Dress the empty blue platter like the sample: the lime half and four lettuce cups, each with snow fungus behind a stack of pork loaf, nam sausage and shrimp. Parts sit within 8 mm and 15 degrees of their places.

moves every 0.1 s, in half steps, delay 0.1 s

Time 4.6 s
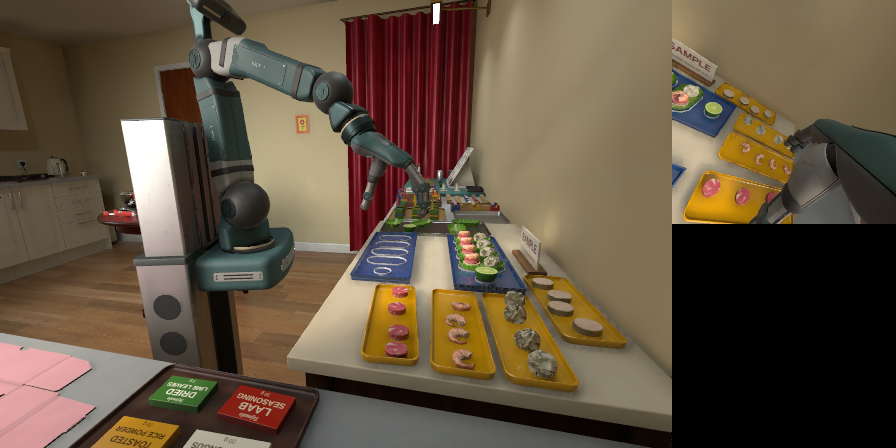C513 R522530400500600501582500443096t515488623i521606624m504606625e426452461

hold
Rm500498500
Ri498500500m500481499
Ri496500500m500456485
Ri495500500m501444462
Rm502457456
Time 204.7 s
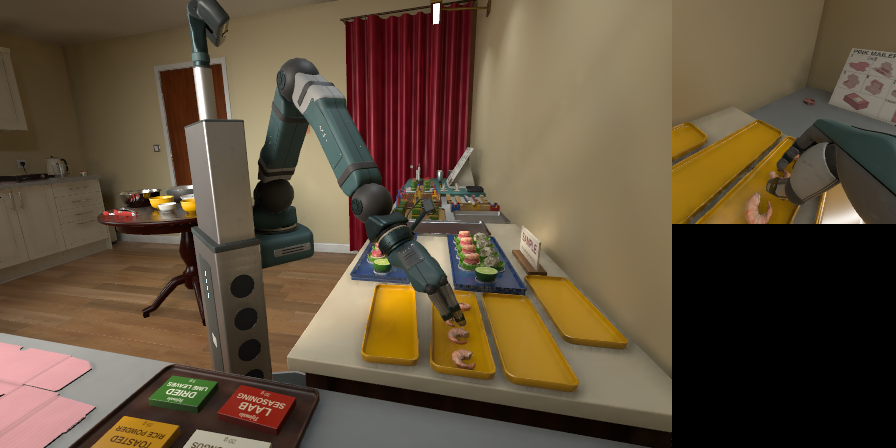C513 R542571372554584498497500400007t515531625i515562625m506544574e477466453

R498500498
hold
hold
R498500498
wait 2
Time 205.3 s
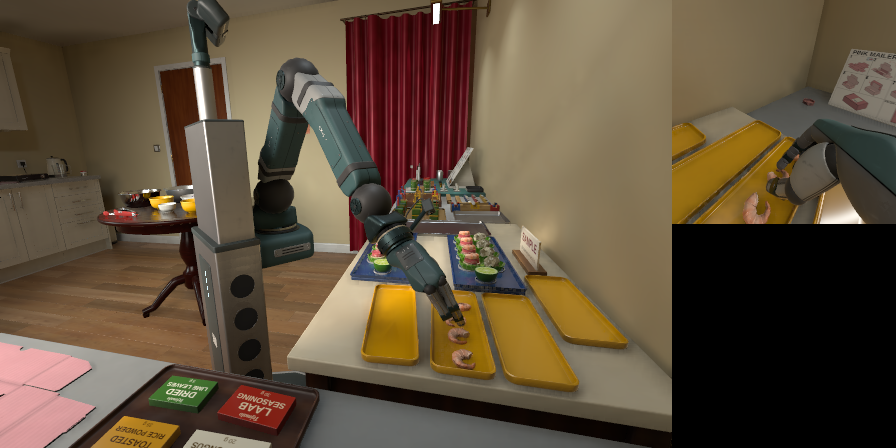C513 R542571371554584498497500400007t515531625i515562625m506544574e477466453

hold
R502514502
R502528502
R502532500
R500526500
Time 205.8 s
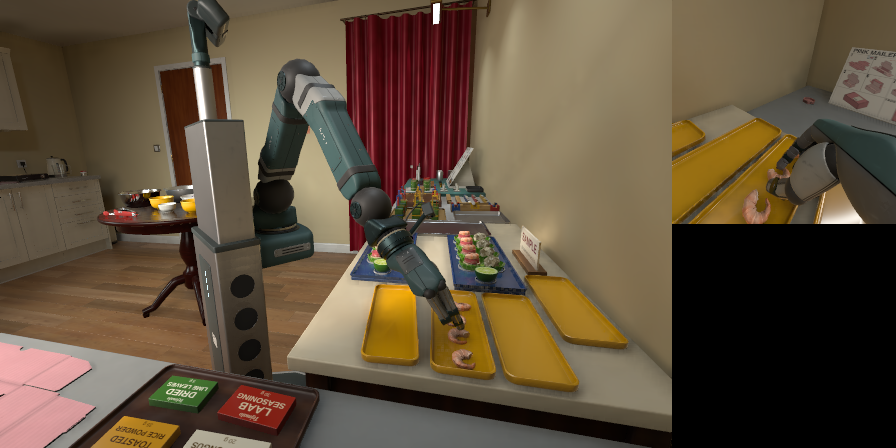C513 R542573372554584498497500400007t515531625i515562625m506544574e478467452

hold
R498506502
R500504500
hold
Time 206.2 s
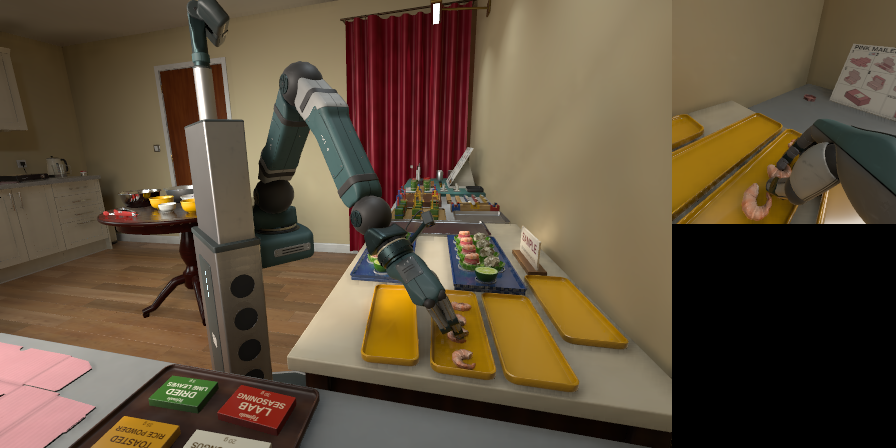C513 R542576372554584498497500400007t516531624i515562625m506544574e479468450

Rt499505500i500496500
hold
Rt499506500i500495500
Rt499502499i500498499
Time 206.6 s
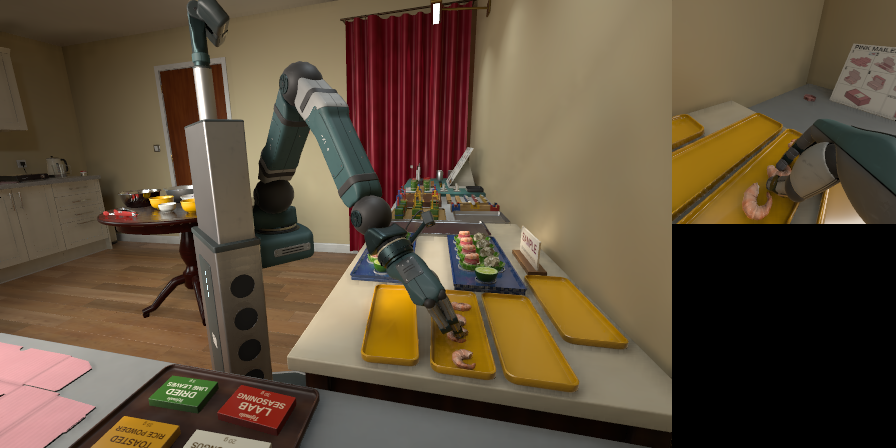C513 R542576372554584498497500400004t516533625i515560626m506544574e479468450

Rt499504499i500497499m500500498
Rt499504498m500500497
Rt499506498i500496499
Ri501496499m500500497
hold
R498502500500498502500
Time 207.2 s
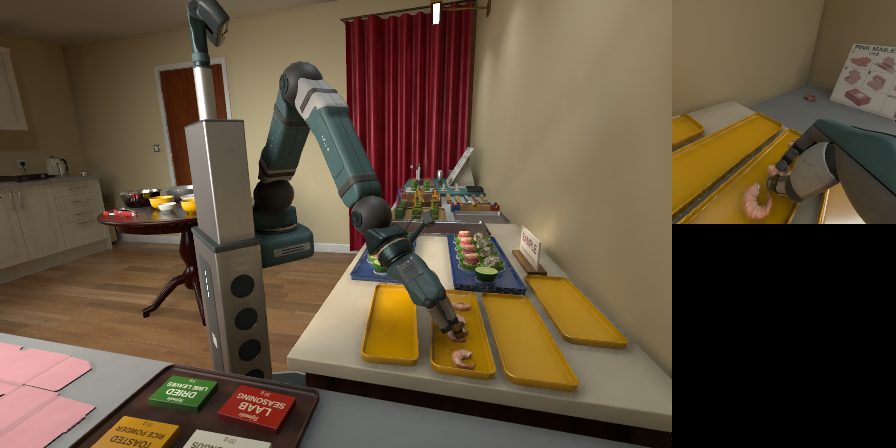C513 R542576372554584498497500400002t516534624i516559625m506544571e479468450

R500502498499492510500
R501500496501484520500
R503500493500478528500
R501500494498472531500
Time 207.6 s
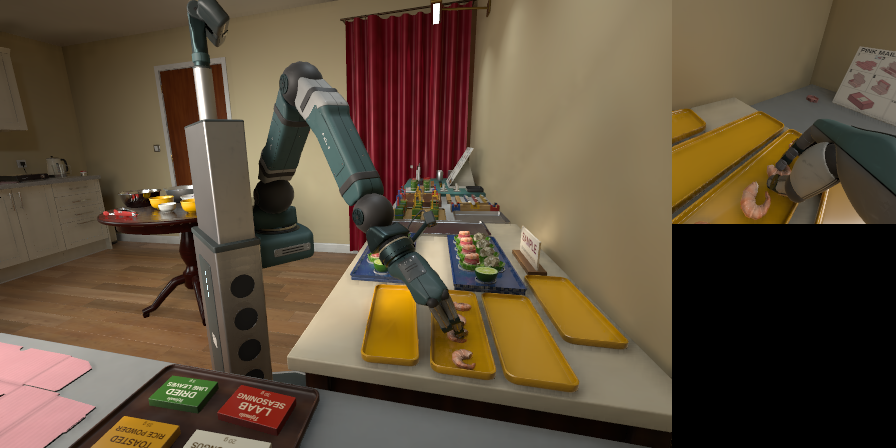C513 R542576371549587501502500400002t516534624i516560625m506544570e479468450

R501500496496470529500
R503500495496470527500
R503500495494470527500
R503500495494468525500
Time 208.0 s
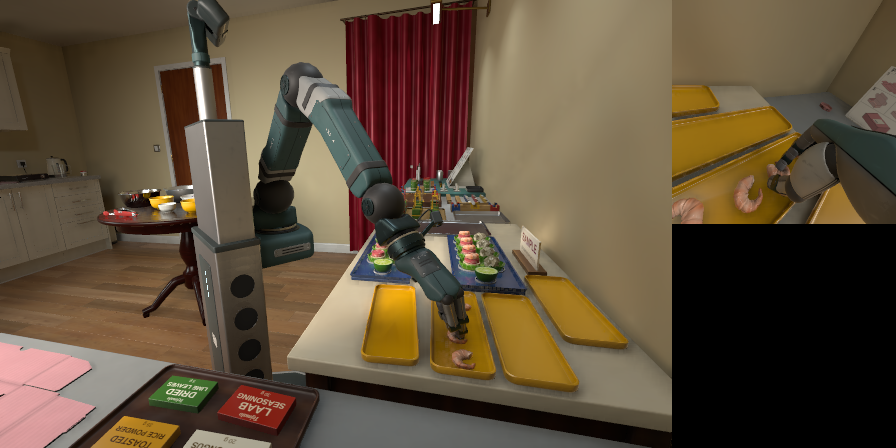C513 R542576370527596507524500403002t516535624i516560625m506544570e480469449

R502502498491468524500
R504502497491468524500t501504499m500500499
R502502498489468522500
R502502500489466522500
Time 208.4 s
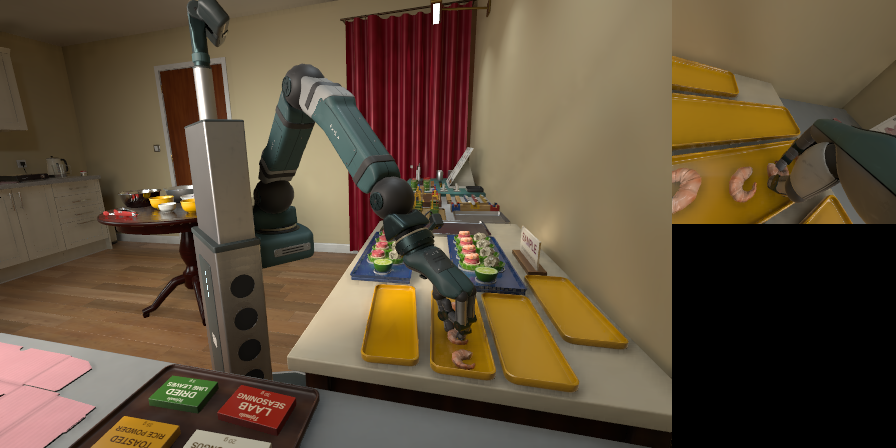C513 R542576370511599505543500410002t516535624i516560625m506544570e481470449

R502502502487466520500
R504502501486466518500
R504502501484468518500
R502504502484468518500
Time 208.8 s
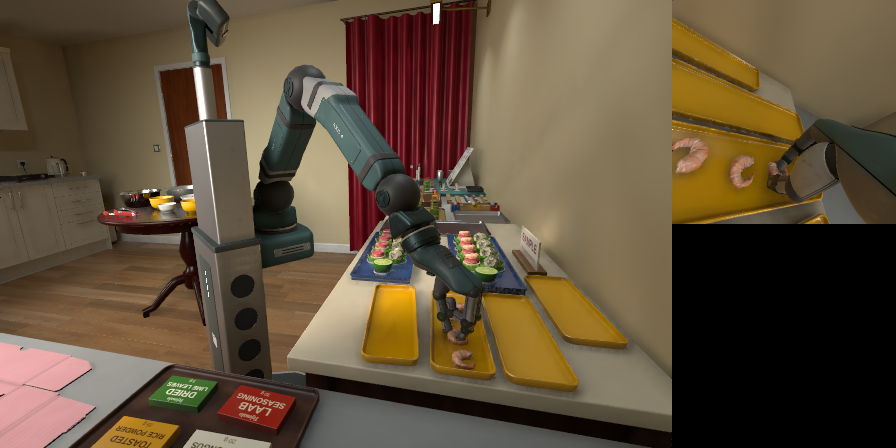C513 R541576369496600497563500422002t516534624i516560625m506544569e482470449

R503504504482468517500
R503504506482468517500
R503504506480468515500
R501504506480468515500
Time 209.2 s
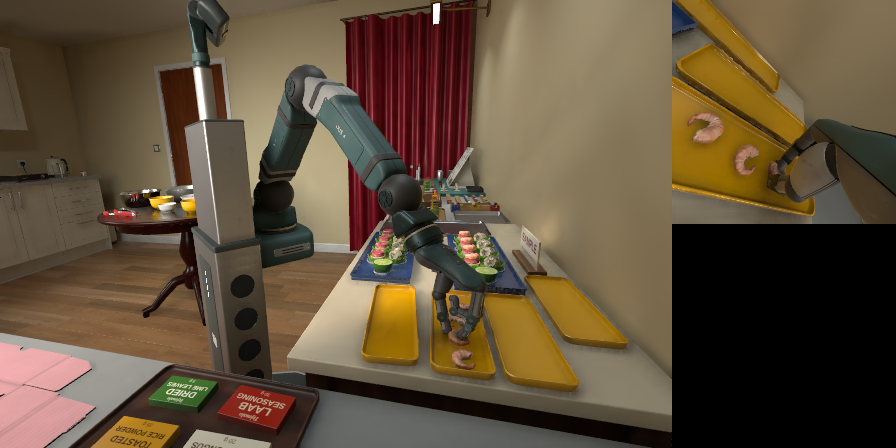C513 R541576369487598483579500438002t516535624i516560626m506544569e482470449

R501504506478470513500
R501506506478472513500
R501506506479474511500
R501506504481478509500
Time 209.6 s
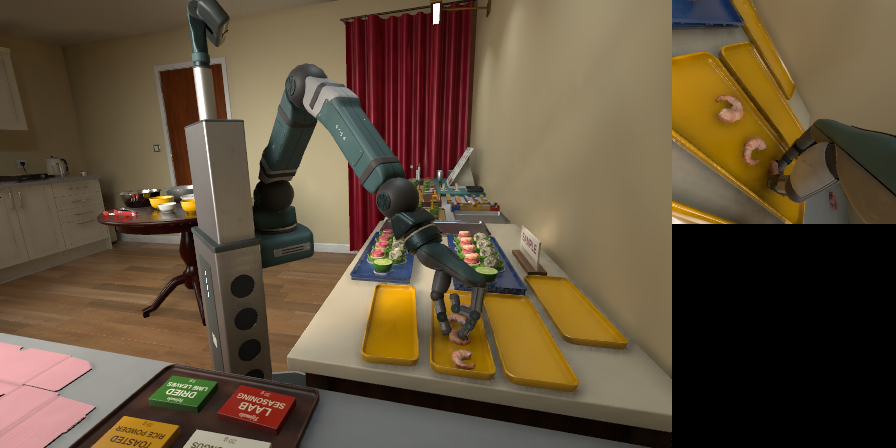C513 R542576370483592465590500457002t516535624i516560626m506544569e482469451

R501504504487488506500
R500504502
R500504500500500500500
hold
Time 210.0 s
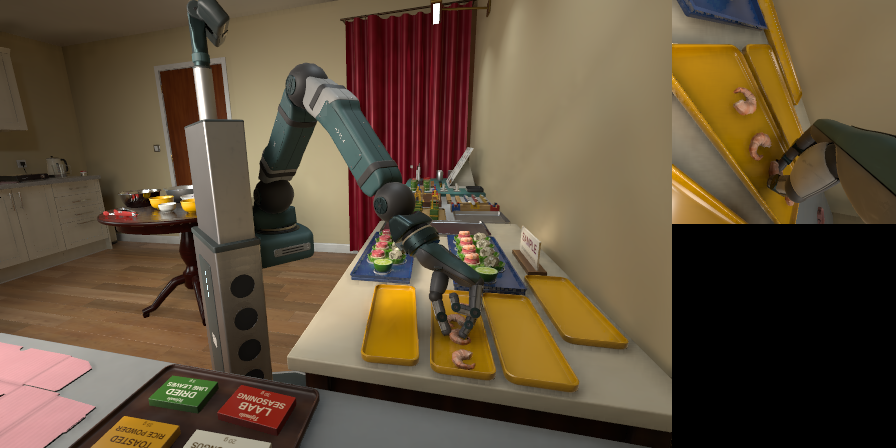C513 R542576370484588455594500466002t516535624i516560626m506544569e482469451

Rt500503500i500496499
R500502500t500501500i500499500
Rt500499500i500501500
R500500500t500497500i500503500
R500498500t500496500i500503500
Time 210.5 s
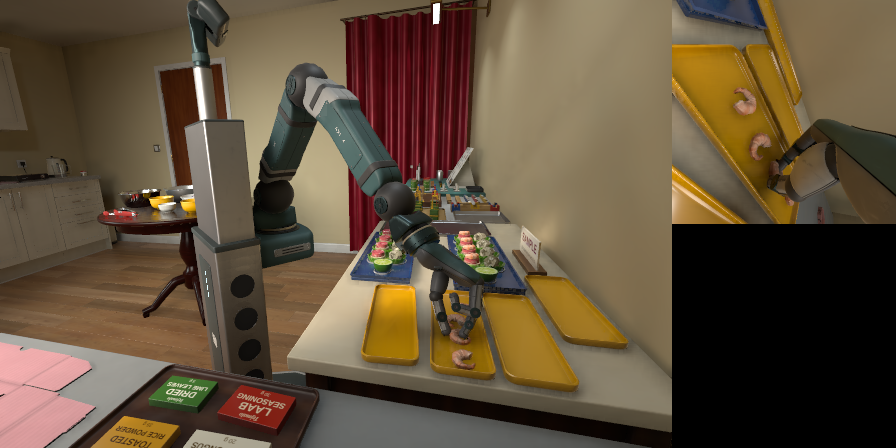C513 R542576370483588455594500466003t516534625i516561626m506544569e482469451

R500490500i500503500
R500482500m500500501
R500476500m500500502
R500476500
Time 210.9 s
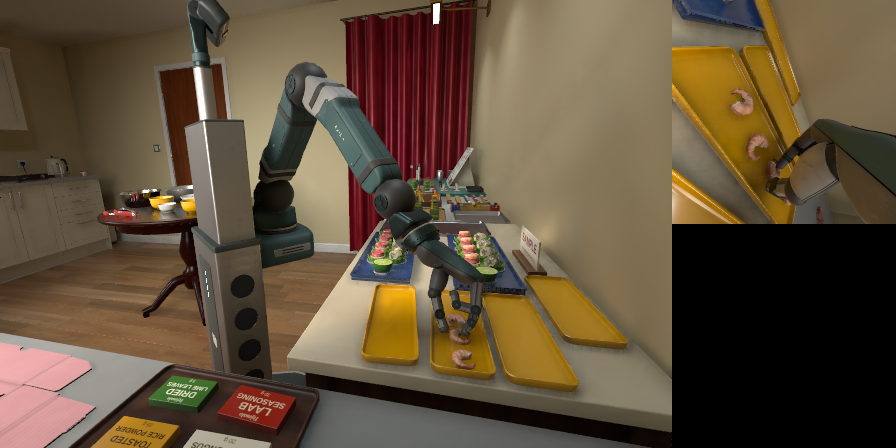C513 R542574370483588455594500466008t516530625i516564626m506544569e482468452

R500484500t499499500m500500502
R500492500m500500502
Rm500500502
Rm500500502
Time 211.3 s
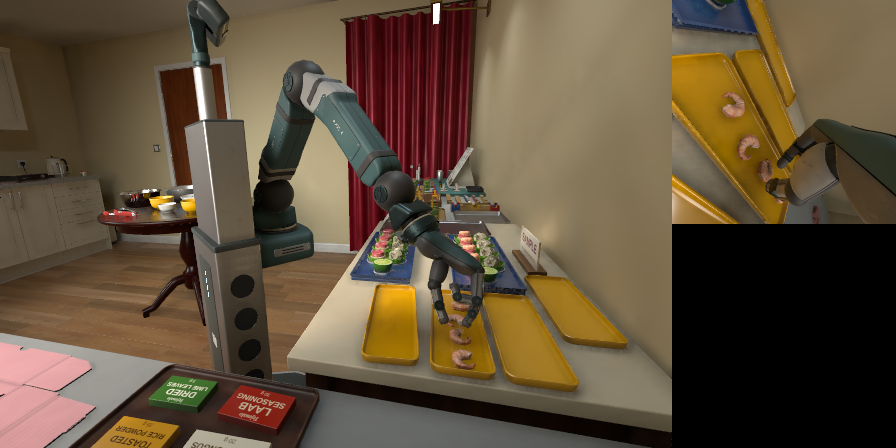C513 R542571370483588455594500466009t515530624i516564626m506544572e481467454

Rt500495500i499505500
R503498506506504497500t500488500i499512500m500500501
R505494509512510496500
R508492515517516493500
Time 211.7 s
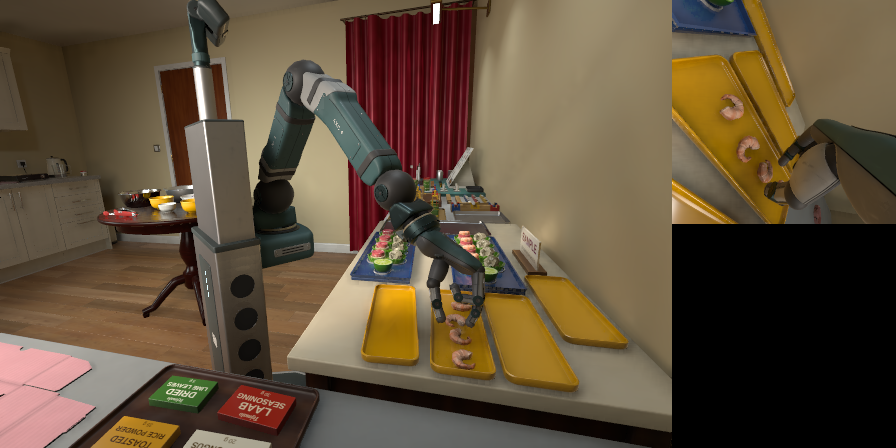C513 R542571370484589458593500464020t515523625i515572626m506544574e481467454

R511492517521520491500
R511492521523524489500
R511492521522526487500
R511494519520526487500
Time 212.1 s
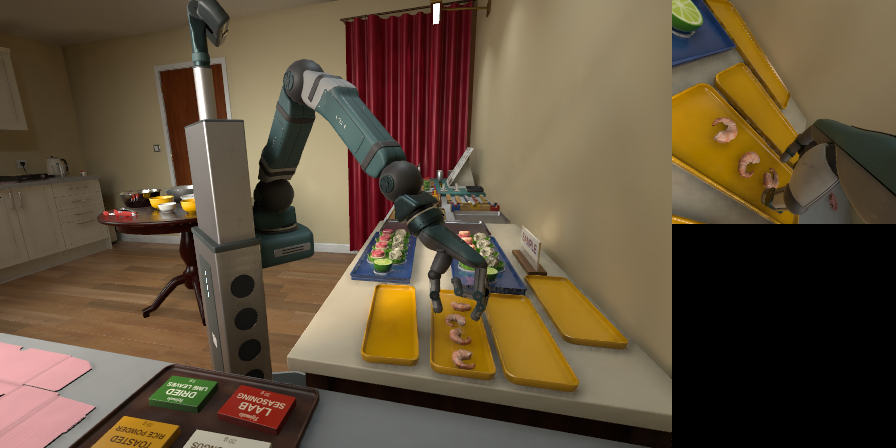C513 R544569375485595474587500451027t515518624i515576626m506544574e481466455

R511496519520528485500
R511498519520528485500
R509498519518528485500
R509498519518528483500
